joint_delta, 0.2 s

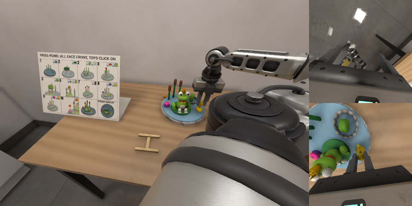R joints 80 131 -84 122 -85 85 -130, 155 -524 82, 0 0 -100, -86 -52 0, 19. L joints 100 71 -89 116 -83 98 -91, 380 310 132, 0 0 -100, 70 -71 0, 110. Torso joints 326. Base. Head -53 39. Camera 91 -68 409, 46 -62 -63, -80 -60 0

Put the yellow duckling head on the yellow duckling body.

R513498481501487497501490 L498500499501498498500500 T502 B500500500 E501500
